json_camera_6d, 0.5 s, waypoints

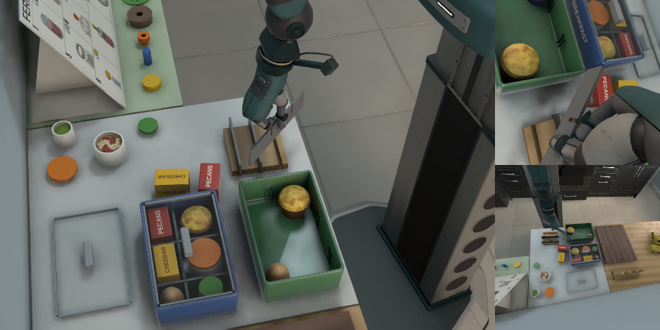R 47 -87 1294, 24 27 93, -69 73 -3, 0, tips 36 47 120, 21 45 120, 6 38 69. Camera 1076, 0 -62 -78
{"arm": {"position": [0.047, -0.087, 1.294], "rotation": [0.686, 0.634, -0.357, -0.687, 0.726, -0.030], "gripper": 0.000, "thumb": [0.036, 0.047, 0.120], "index": [0.021, 0.045, 0.120], "middle": [0.006, 0.038, 0.069]}}

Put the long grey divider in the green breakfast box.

{"arm": {"position": [0.049, -0.076, 1.285], "rotation": [0.400, 0.738, -0.543, -0.830, 0.543, 0.128], "gripper": 0.000, "thumb": [0.022, 0.049, 0.121], "index": [0.021, 0.045, 0.120], "middle": [0.006, 0.038, 0.068]}}
